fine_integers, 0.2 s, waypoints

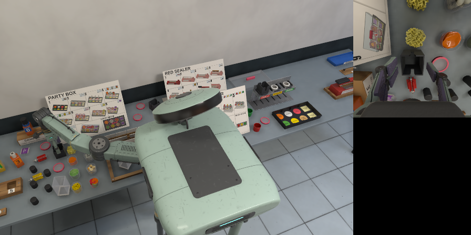R 639 567 854, 0 0 -100, -100 -6 0, 70. Base. Camera -506 277 2107, 65 -24 -72, -35 -94 0
63906,56665,85375,22851,-21529,-20,6990,0,0,0

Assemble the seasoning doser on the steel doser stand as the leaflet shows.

63906,56665,83375,22955,-21439,-6,6993,3,-22,-1
